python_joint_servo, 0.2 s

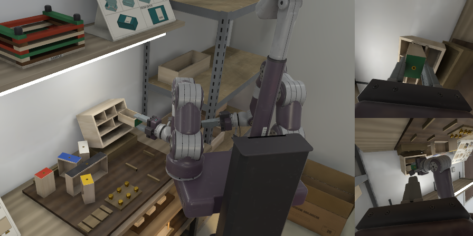R joints 4 22 50 98 -81 -74 10, 422 -1 209, 26 93 -25, -96 28 1, 0. L joints -9 32 63 81 53 -87 86, 515 296 186, 72 70 0, 0 0 -100, 40. Torso joints 761. Base. Camera -866 490 1042, 83 -23 -51, -22 -97 8
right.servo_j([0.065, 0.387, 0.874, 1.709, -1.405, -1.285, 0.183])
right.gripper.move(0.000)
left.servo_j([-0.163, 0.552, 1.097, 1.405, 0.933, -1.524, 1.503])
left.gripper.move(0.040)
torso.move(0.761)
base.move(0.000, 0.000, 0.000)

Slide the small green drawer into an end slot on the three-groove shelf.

right.servo_j([0.063, 0.388, 0.874, 1.708, -1.404, -1.285, 0.184])
left.servo_j([-0.104, 0.577, 1.070, 1.370, 0.874, -1.494, 1.479])
left.gripper.move(0.000)
